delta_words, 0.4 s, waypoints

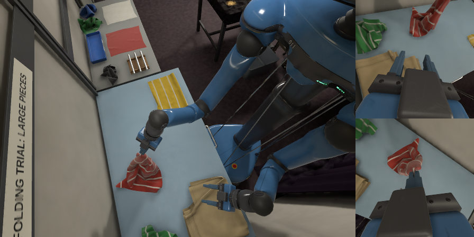R -188 761 179, -42 85 -33, -84 -22 50, 3. L 93 798 -2, -75 64 13, 17 0 99, 51. Base. Camera 1826, -4 91 41, 100 4 0

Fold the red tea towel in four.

R left 1 up 38 tipaway 0 close 1 L right 1 up 38 B500500500
